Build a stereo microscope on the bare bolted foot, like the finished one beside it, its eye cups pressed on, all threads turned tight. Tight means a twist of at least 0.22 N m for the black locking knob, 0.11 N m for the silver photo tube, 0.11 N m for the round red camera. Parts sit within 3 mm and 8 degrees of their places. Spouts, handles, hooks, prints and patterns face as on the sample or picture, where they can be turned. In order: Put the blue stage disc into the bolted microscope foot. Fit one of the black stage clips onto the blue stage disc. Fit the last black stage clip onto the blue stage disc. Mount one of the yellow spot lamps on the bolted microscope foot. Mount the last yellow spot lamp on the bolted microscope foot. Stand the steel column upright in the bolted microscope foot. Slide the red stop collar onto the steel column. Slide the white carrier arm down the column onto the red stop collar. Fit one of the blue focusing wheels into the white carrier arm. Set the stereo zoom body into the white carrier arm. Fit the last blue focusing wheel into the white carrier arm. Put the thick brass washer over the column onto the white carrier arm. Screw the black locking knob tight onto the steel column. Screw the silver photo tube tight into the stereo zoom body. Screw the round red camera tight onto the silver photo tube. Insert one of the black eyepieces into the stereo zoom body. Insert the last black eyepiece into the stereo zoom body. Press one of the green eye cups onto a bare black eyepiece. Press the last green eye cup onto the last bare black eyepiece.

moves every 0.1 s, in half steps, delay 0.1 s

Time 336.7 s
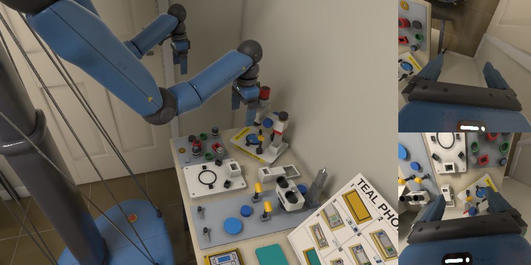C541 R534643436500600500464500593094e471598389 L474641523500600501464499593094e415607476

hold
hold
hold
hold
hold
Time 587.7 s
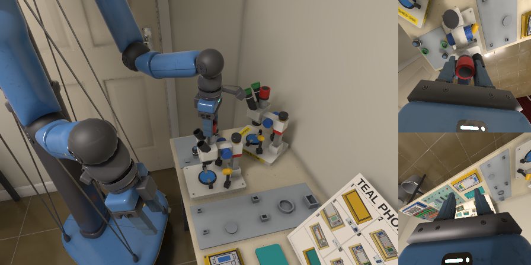C541 R474629326532595496513500599044e402607377 L506640413502600501486501401044e444598462

L500500500499400499500
L500500500497402500500
L500500500497402500500
L500500500499400499500
L500498500499400499500
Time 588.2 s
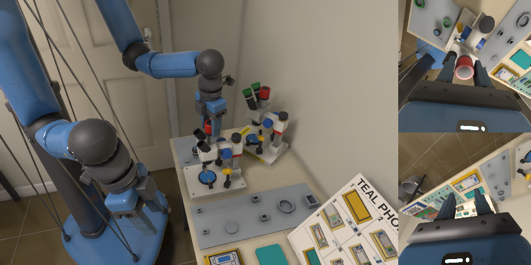C541 R474629326532595496513500599044e402607377 L506640413502600501573499431044e444598462

L500498500499402499500
L500500500497402500500
L497500500496402499500
L499500501499402499500
L500500500499400499500
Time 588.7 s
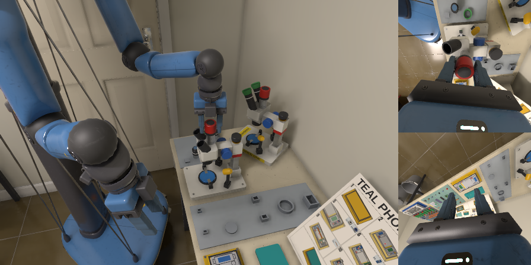C541 R474629326532595496513500599044e402607377 L506640413502600501598497518044e444599462

L501498499497400500500
L500500500497402500500
L500500500499402499500
L499500501499402499500
L499498501497402497500
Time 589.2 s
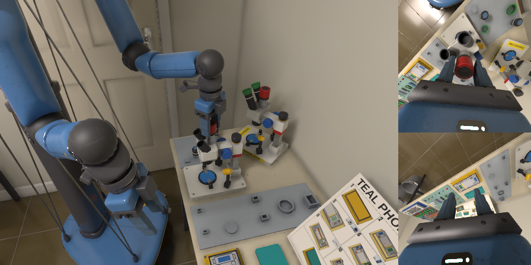C541 R474629326532595496513500599044e402607377 L506640413503600501542498590044e444598462

L500498500496400499500
L500500500497400500500
L500500500497402500500
L500500500499408499500
L500500500499442499500
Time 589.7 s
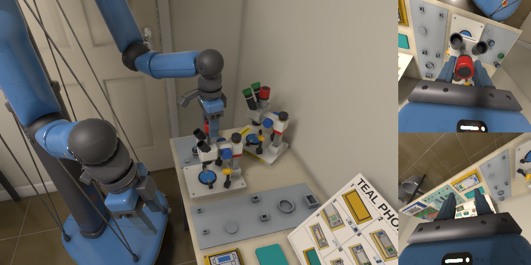C541 R474629326532595496513500599044e402607377 L506640413503600501460500592044e444598462

hold
hold
L500498500500500500460
L500498500500500500460
L500500500500500500460
hold
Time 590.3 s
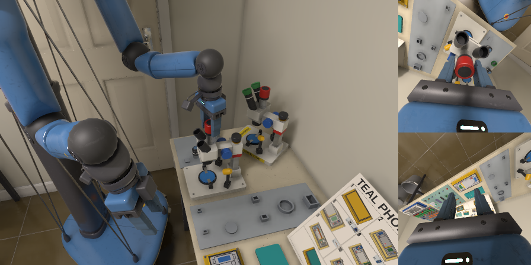C541 R474629326532595496513500599044e402607377 L506640413503600501445501584043e444598462

hold
L500500500500500500490
L500500500500508500490
L500500500501544501490
L500500500501584501500
